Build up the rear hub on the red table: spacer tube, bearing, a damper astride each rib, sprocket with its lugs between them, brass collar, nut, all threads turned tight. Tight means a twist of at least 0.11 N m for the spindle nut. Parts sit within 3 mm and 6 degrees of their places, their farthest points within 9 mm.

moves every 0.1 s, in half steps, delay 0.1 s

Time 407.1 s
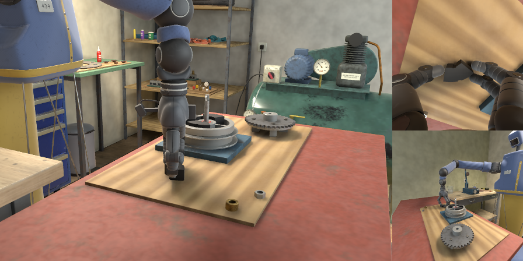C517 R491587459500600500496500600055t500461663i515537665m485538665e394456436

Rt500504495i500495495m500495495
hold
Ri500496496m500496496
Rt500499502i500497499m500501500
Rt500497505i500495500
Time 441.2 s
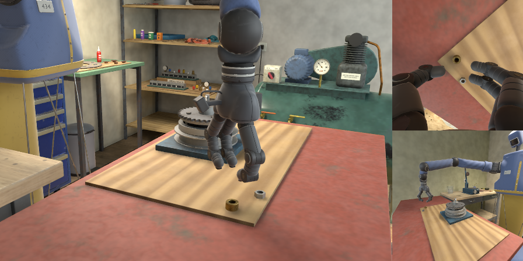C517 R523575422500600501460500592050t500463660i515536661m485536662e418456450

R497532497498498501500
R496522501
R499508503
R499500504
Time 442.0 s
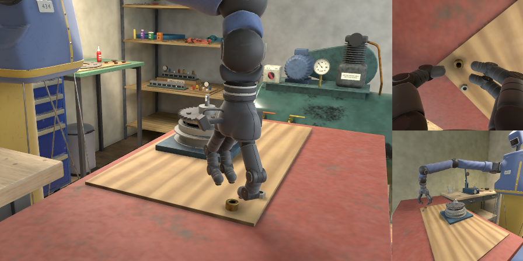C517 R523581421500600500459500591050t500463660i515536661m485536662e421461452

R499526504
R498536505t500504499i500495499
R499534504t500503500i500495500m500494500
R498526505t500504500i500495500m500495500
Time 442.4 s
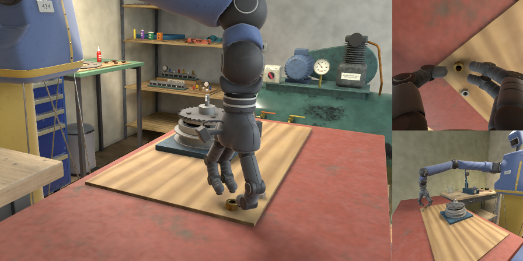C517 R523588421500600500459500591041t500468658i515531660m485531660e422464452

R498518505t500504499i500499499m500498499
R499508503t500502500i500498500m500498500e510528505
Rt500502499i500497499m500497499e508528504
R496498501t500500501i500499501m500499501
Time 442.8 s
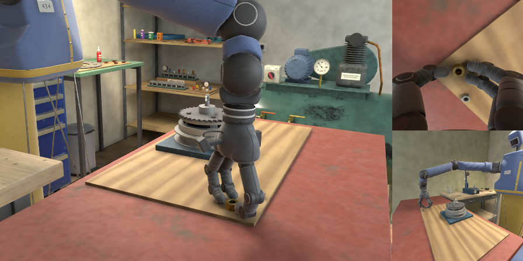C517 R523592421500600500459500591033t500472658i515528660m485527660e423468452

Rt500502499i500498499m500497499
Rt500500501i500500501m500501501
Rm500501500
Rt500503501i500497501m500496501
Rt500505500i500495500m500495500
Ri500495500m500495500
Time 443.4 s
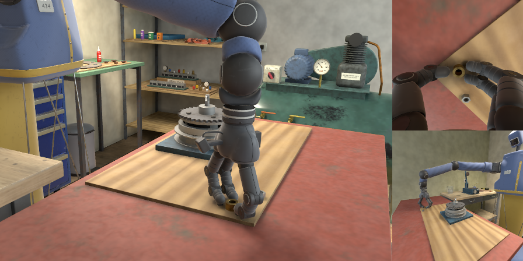C517 R523592421500600500459500591028t500474659i515525660m485524660e423469452

Rt500504500i500495500m500494500
Rt500503500i500495500m500495500
Rt500503500i500495500m500495500
Rt500499500i500495500m500494500
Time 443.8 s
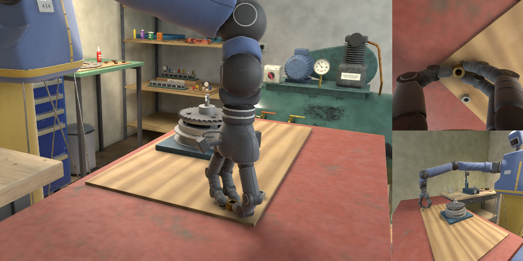C517 R523592421500600500459500591018t500478659i515519660m485518660e423469452

Rt500500499i500499499m500499499
Rt500502498i500499498m500499498
Rt500504498
Rt500504498i500498499m500498499
hold
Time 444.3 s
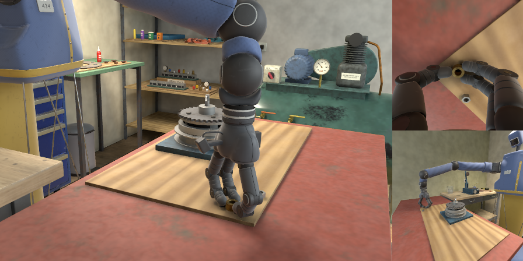C517 R523592421500600500459500591017t500478658i515518660m485517660e423469452

Rt500503499m500497499
Ri500497499
hold
R497494503
R497482503500498500500
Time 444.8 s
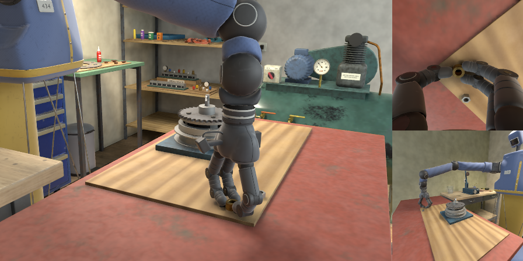C517 R523592421500600500459500591016t500479658i515518660m485517660e423469452

R498466505
R497450510500496500500
R497442520500492500500
R494440549500488500500
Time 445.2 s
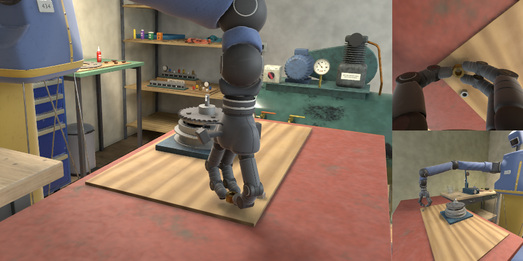C517 R523586422500600500457500590016t500479658i515518660m485517660e421465451

R490446578500486500500
R487450594500486500500
R487454600501486502500
R486460603501486502500
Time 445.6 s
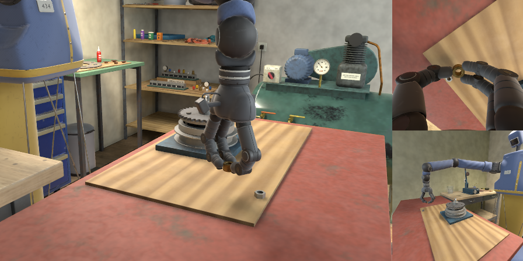C517 R521575436501600500449501586016t500479658i515518660m485517660e415457448

R488460604501486502500e499478504
R487460605503486501500e503474508
R488456604503486501500
R487458605503486501500
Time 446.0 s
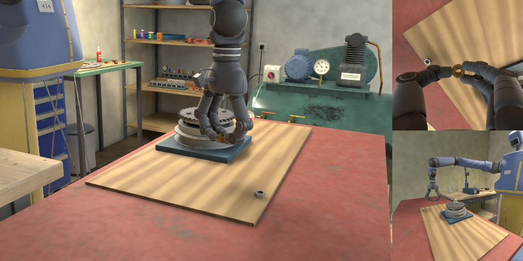C517 R519567457500600499440501580016t500479658i515518660m485517660e413450448

R488458604501484502500
R488460604501484502500e516464522
R488458604503486501500e516446528
R487456605503486501500e518456527
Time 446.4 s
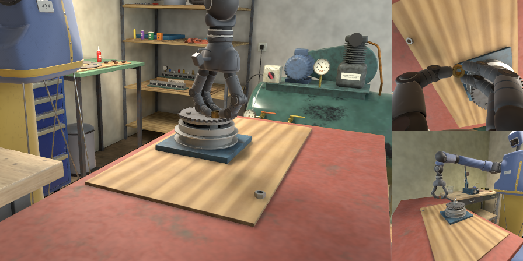C517 R516559478500600499431501573016t500479658i515518660m485517660e414444451

R486458603500486500500e520470525
R487460600500486500500
R488460598503486501500
R491468586503488501500e522478526
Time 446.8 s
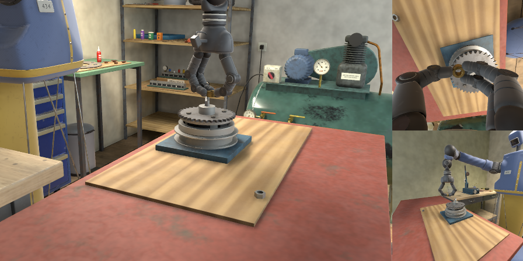C517 R513550500501600499424501565016t500479658i515518660m485517660e417435456

R493476568501490502500e518460532
R493488547501492502500e514466527
R495500527
R498514511502498499500
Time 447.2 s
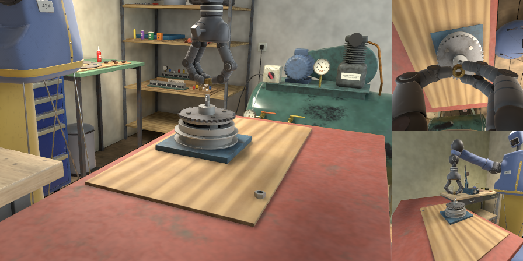C517 R511545514500600499419500559016t500479658i515518660m485517660e421427462

R499524503502498499500
R498518501
R499506503
R498498505
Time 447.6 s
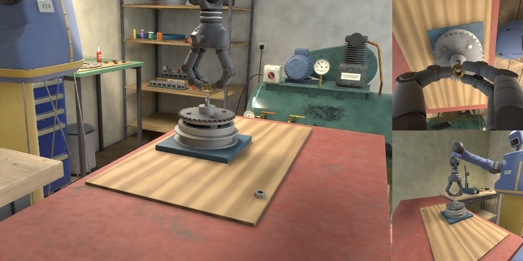C517 R511550515500600500418500558016t500479658i515518660m485517660e422430462

R498498505
hold
hold
hold
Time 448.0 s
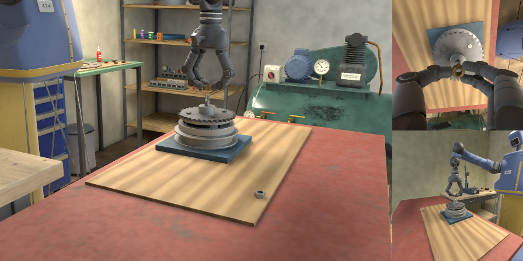C517 R511550516500600500419500558016t500479658i515518660m485517660e422430462

hold
R498504501
R498514501
R498516501
R499512503
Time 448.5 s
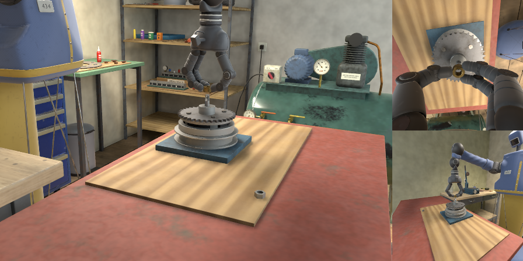C517 R511552515500600500419500558016t500479658i515518660m485517660e422431462

R499510503t500502500i500496499m500497499
R497510503
R498516501
R499520503
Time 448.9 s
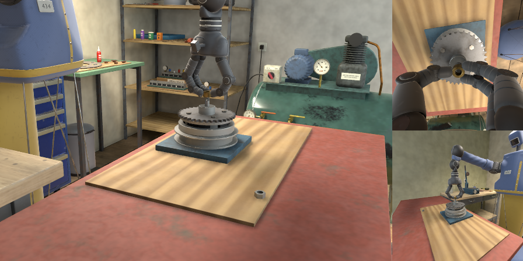C517 R511555515500600500419500558016t500479659i515517660m485517660e423433461

R499522503
R499520503
R498514501
R498506501
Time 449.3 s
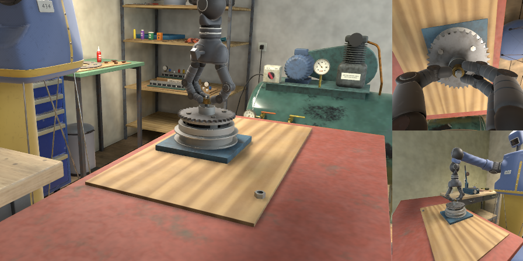C517 R511560515500600500419500558016t500479659i515517660m485517660e424436461

hold
hold
hold
Rt500501500i500498499m500498499
Rt500499500i500499500m500499500
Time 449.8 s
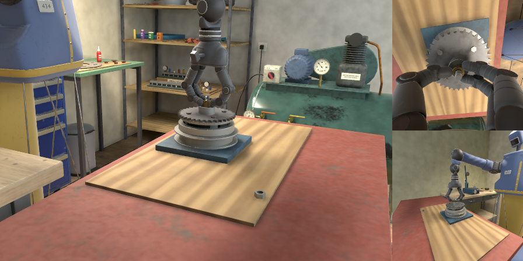C517 R511561515500600500419500558016t500479659i515517660m485517660e424437461

Rt500498500i500502500m500502500
Rt500497500i500503500m500503500
Rt500496500i500504500m500504500
Rt500496500i500507500m500507500
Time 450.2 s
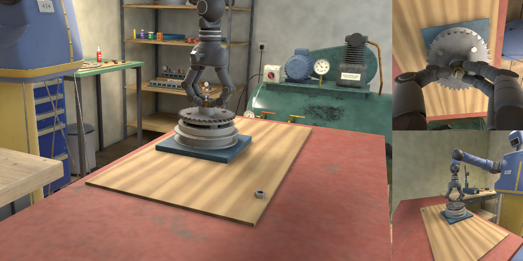C517 R511561515500600500419500558021t500476659i515519661m485519661e424437461

Ri500505500
Rt500499500
hold
hold
R499486503m500500499e502492506
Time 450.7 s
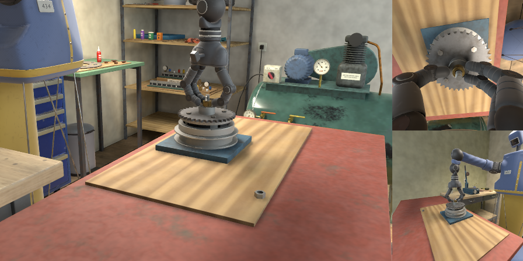C517 R511561515500600500419500558030t500473659i515525661m485525661e424437461

R499466503
R499448503499496498500
R498442501497490499500
R502452489497484497500
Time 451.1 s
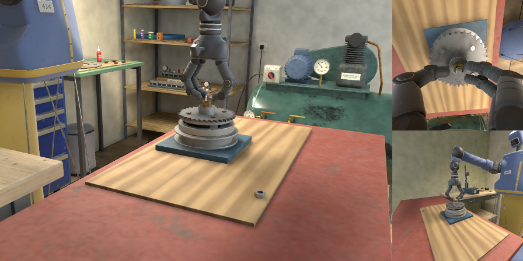C517 R511556515501600500418500557030t500473659i515525661m485525660e423433461

R510470469495480491500
R516490445490478484500
R520502431486474479500e465500472
R522512424485474476500e461506467
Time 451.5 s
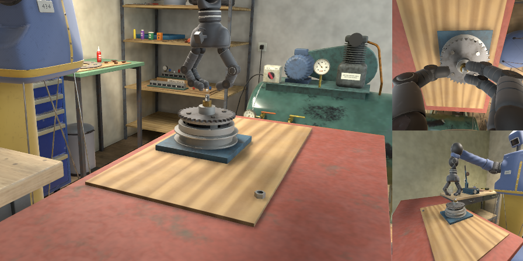C517 R514549508507600497411508545030t500473659i515525661m485525660e418429459

R524516424483474476500e459518462
R524518419481474477500e456550450
R525522417481474477500e454576442
R527528410483472483500e458578447
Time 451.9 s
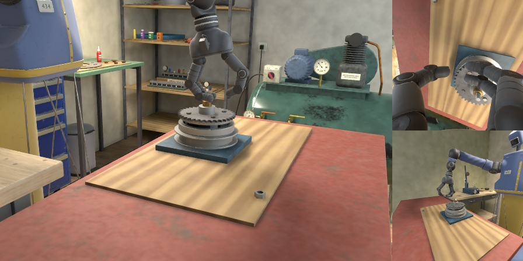C517 R520553491525596488407527525030t500473659i515525661m485525660e409433451

R529532404485472493500
R533532403489472504500
R535534407495472515500e519542500
R534534411499472522500e538548510
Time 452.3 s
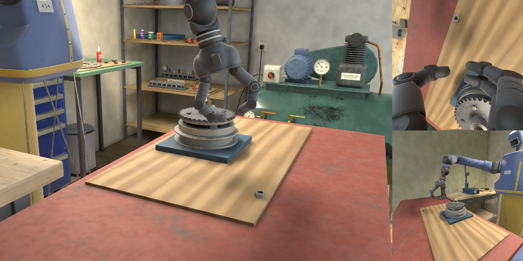C517 R526559473533593485406534505030t500473659i515525661m485525660e404444444

R530536413502474525500
R529534415505474526500
R530532417506474528500
R529530426506476523500
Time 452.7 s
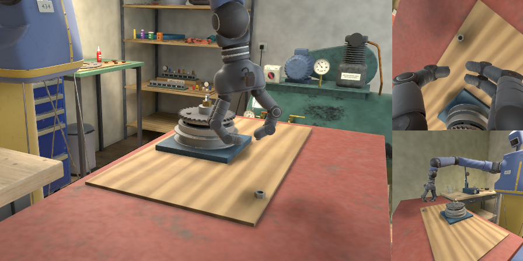C517 R533567454519598492403518485030t500473659i515525661m485525660e415451449

R525526438505480520500
R515522454503484514500
R510516473501490508500
R502518489499494504500
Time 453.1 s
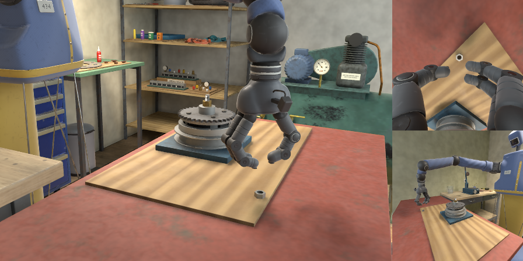C517 R539575437502600500405502468030t500473659i515525661m485525660e432457462

R499522498498496501500e526544518
R497524503498498501500e516544509
R496516501
R499504503
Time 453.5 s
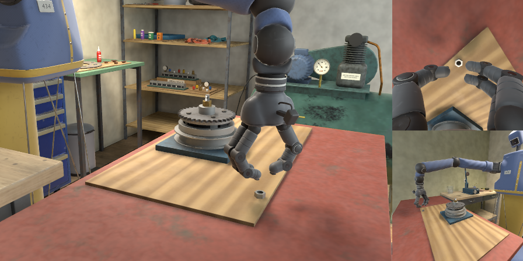C517 R539580436500600500406500465030t500473659i515525661m485525660e436463465

hold
hold
hold
hold
R497512503
